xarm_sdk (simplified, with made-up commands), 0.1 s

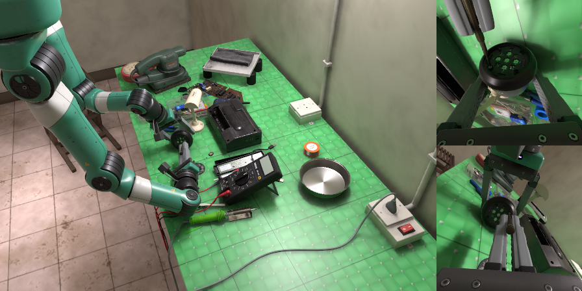R 306 -59 67, 23 97 -5, 76 -15 63, 5. L 323 33 35, 48 17 -86, -87 23 -44, 69. Base. Camera 138 -986 923, 22 70 -68, 94 -34 -5
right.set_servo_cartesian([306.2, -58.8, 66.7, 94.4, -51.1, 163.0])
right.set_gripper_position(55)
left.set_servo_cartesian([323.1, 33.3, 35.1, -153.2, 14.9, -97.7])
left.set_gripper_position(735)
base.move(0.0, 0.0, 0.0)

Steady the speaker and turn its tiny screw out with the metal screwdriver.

right.set_servo_cartesian([305.2, -60.5, 66.7, 94.8, -51.1, 162.6])
right.set_gripper_position(0)
left.set_servo_cartesian([321.3, 33.0, 31.2, -153.8, 14.9, -98.3])
left.set_gripper_position(634)
base.move(0.0, 0.1, 0.0)
